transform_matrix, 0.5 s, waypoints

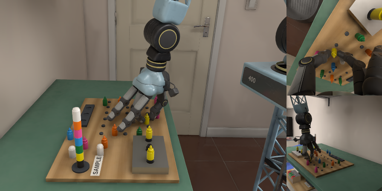R 503 -113 43, 8 -12 -99, 91 42 2, 15, tips 0 -21 176, 30 122 160, 0 18 177, -30 123 159. Camera 679 599 425, -20 -90 -39, -98 21 3
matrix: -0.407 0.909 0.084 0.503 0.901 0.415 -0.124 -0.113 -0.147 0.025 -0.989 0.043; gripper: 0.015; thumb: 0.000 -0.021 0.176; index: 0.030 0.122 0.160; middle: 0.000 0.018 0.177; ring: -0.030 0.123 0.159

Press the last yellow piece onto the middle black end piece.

matrix: -0.385 0.919 0.087 0.515 0.912 0.393 -0.120 -0.051 -0.144 0.033 -0.989 0.100; gripper: 0.000; thumb: 0.000 -0.014 0.173; index: 0.030 0.107 0.170; middle: 0.000 0.008 0.174; ring: -0.030 0.107 0.170
